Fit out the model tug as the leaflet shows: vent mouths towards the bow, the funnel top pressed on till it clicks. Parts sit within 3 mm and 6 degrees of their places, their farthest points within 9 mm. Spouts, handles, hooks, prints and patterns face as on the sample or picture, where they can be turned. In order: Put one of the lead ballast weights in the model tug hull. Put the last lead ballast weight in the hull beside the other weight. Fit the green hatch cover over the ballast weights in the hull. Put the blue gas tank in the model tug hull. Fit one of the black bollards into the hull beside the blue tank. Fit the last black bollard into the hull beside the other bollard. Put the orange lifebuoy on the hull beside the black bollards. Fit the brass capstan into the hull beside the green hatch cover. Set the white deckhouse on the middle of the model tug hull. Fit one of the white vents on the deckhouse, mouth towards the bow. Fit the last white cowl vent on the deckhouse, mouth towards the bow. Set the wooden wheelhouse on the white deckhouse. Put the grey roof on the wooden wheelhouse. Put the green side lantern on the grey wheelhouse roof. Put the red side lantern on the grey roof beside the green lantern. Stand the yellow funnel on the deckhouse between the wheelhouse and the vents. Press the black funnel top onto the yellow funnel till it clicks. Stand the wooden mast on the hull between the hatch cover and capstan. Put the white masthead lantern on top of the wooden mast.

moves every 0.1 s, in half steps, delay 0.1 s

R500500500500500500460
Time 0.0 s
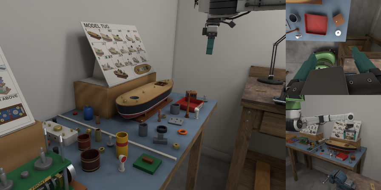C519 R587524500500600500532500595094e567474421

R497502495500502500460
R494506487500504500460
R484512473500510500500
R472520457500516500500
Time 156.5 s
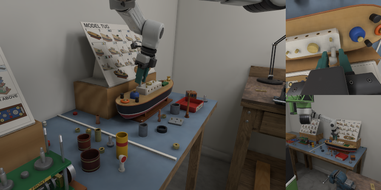C519 R499555463478597513449500414029e488471381

Re504558480
Re505548485
hold
hold
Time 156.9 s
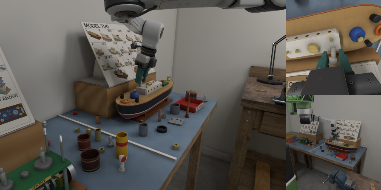C519 R499555463478597513449500414029e489480378

hold
R502488501
R502474501
R503454497500498500500
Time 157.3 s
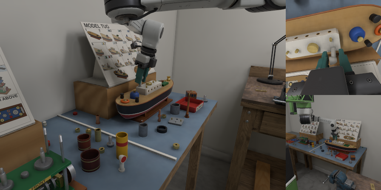C519 R499554463478597513449500414029e489479378

R509442486500494500508
R530460455499482497500
R551490424497470495500
R556514407496462492500
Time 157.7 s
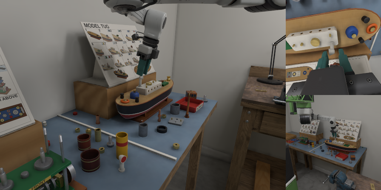C519 R503545456478597511457500410029e489475372

R549522403496460492500
R535526400498460493500
R523526398499462491500e530516409
R511526396499462491500e540510399
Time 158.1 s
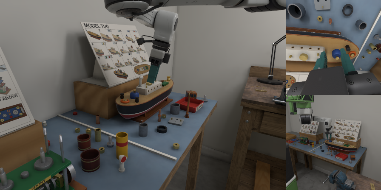C519 R512550436481598504484501401037e494479355

R504528394498462493500
R495528393498460493500e566524385
R489528393501460492500e581524384
R480528394501462492500e594526384
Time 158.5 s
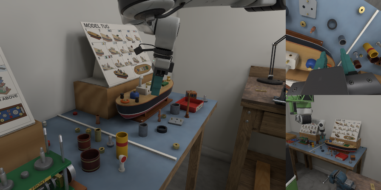C519 R512556414486599498512500401037e508483331

R475528393500462494500e599516394
R473528392502462494500e602506409
R473526392503462492500e600498420
R475526393503462492500e595498435
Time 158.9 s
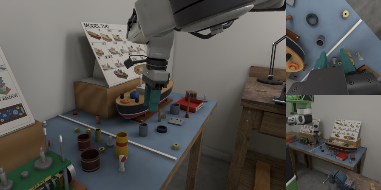C519 R507562391492600497539500408037e529485311

R472528394502462494500e590500446
R474530394504462495500e583502458
R473532398504462495500e575504466
R477534412503468497500
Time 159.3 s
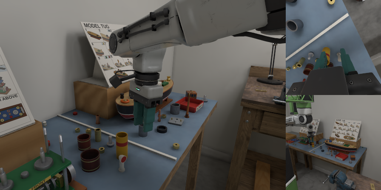C519 R502568368498600498563500423037e547486302

R483536431503476497500
R489532458503484499500
R494524479500492500500
R498514493
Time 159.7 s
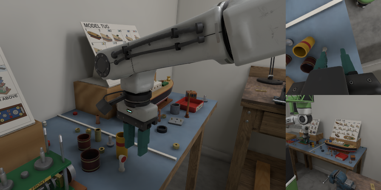C519 R498575356500600500575500434037e553489300

hold
hold
hold
B503499500
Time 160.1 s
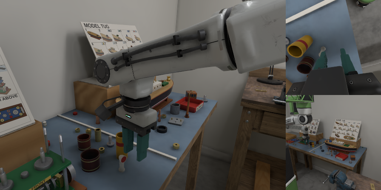C519 R498576355500600500575500434037e553489300

B510498500
B518496500
B522495500
B519496500
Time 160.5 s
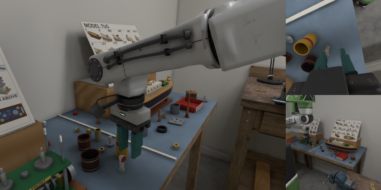C519 R492576359500600500575500434037e547489304

B511498500
hold
R502498501
hold
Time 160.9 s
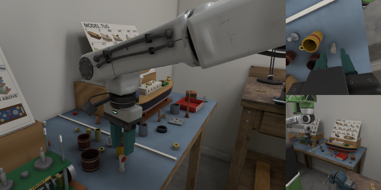C519 R490576360500600500575500434037e545489305

hold
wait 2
R500502500500502500500
R498508499500504500500
R498520499500508500500
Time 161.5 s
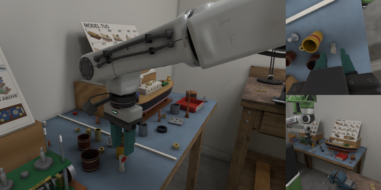C519 R489577360500600500574500433037e544490305

R498530499500510500500
R499538497500508500500
R498540499
R500532500
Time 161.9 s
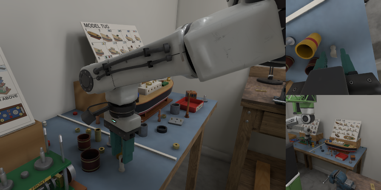C519 R489584360500600500571500429037e544494307

R500520500
hold
hold
hold
